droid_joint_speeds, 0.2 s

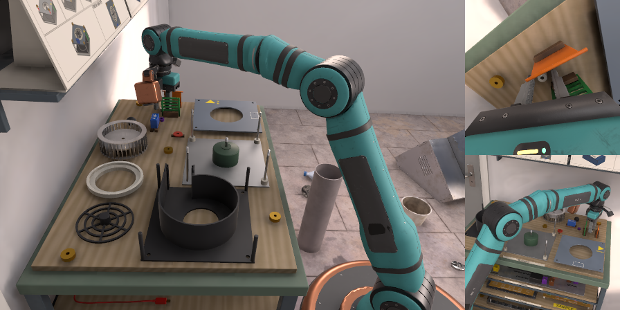R joints 30 28 68 0 83 -110, 816 -443 32, 1 0 -100, -98 18 -1, 34. Camera 528 585 560, 3 -83 -56, -99 -8 7

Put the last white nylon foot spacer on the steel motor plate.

[0.00, 0.00, 0.01, 0.00, -0.01, 0.00, 0.69]
